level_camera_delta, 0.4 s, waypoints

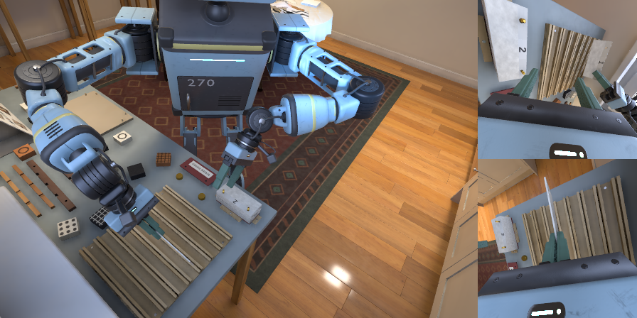R -150 645 357, 51 85 -10, -60 27 -75, 2. L 11 631 513, -41 77 -50, -49 -64 -59, 73. Base. Camera 767, 6 71 70, 100 -8 0

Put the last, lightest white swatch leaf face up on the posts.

R574504608539500469498 L500499499500500501500 B500500500
